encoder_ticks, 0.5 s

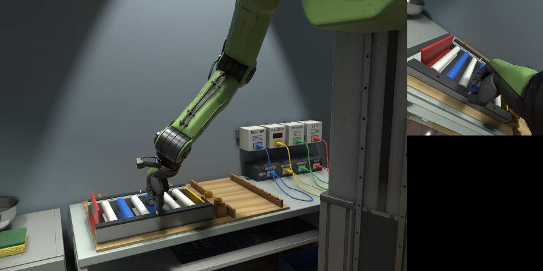R joints -40 41 97 -77 130, 133 -509 86, -1 -7 -100, -31 -95 7, 27, tips 15 26 124, 23 67 126, 6 69 126, -10 43 56. Torso joints 925. Base. Camera 619 252 437, -65 -74 -18, -75 66 -3
1598,2519,3149,1167,3523,27,15,26,124,23,67,126,6,69,126,-10,43,56,925,0,0,2048

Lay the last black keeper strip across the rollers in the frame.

1578,2540,3190,1137,3538,27,15,27,124,24,68,126,6,68,126,-10,41,66,925,0,0,2048
